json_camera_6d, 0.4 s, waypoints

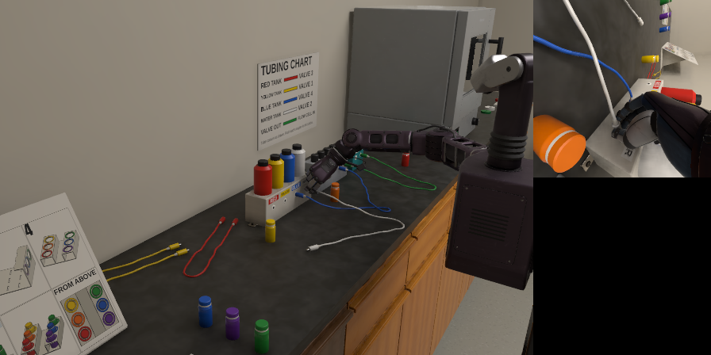R 144 33 1629, -46 54 70, -55 44 -71, 6, tips 14 32 104, 21 51 106, 6 50 105, -9 36 47, -18 35 42. Base. Camera 653, 1 -94 -35
{"arm": {"position": [0.144, 0.033, 1.629], "rotation": [0.694, 0.714, -0.095, -0.553, 0.443, -0.706], "gripper": 0.006, "thumb": [0.014, 0.032, 0.104], "index": [0.021, 0.051, 0.106], "middle": [0.006, 0.050, 0.105], "ring": [-0.009, 0.036, 0.047], "little": [-0.018, 0.035, 0.042]}, "base": [0.000, 0.000, 0.000]}

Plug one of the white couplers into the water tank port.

{"arm": {"position": [0.143, 0.033, 1.629], "rotation": [0.689, 0.719, -0.093, -0.557, 0.443, -0.703], "gripper": 0.000, "thumb": [0.019, 0.069, 0.080], "index": [0.016, 0.030, 0.095], "middle": [0.004, 0.030, 0.093], "ring": [-0.009, 0.036, 0.047], "little": [-0.018, 0.035, 0.042]}, "base": [0.000, 0.000, 0.000]}
